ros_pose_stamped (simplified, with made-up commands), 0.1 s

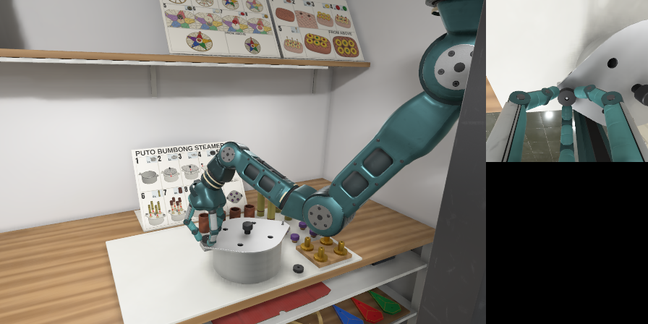R 372 406 127, 0 0 -100, -16 -99 0, 28, tips 0 -23 152, 20 11 152, -18 11 152. Base. Camera -419 351 573, 96 -4 -28, -4 -100 2
pose: {position: {x: 0.3719, y: 0.4059, z: 0.1273}, orientation: {x: 0.997, y: -0.079, z: 0.001, w: 0.002}}
gripper: {position: 0.0279}
thumb: {thumb_x: 0.0000, thumb_y: -0.0230, thumb_z: 0.1519}
index: {index_x: 0.0195, index_y: 0.0113, index_z: 0.1517}
middle: {middle_x: -0.0184, middle_y: 0.0106, middle_z: 0.1518}
base: {forward: 0.0000, left: 0.0000, turn_left: 0.000}

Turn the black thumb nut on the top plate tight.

pose: {position: {x: 0.3728, y: 0.4056, z: 0.1275}, orientation: {x: 0.986, y: 0.167, z: -0.001, w: 0.002}}
gripper: {position: 0.0294}
thumb: {thumb_x: 0.0000, thumb_y: -0.0241, thumb_z: 0.1517}
index: {index_x: 0.0198, index_y: 0.0119, index_z: 0.1516}
middle: {middle_x: -0.0191, middle_y: 0.0114, middle_z: 0.1519}
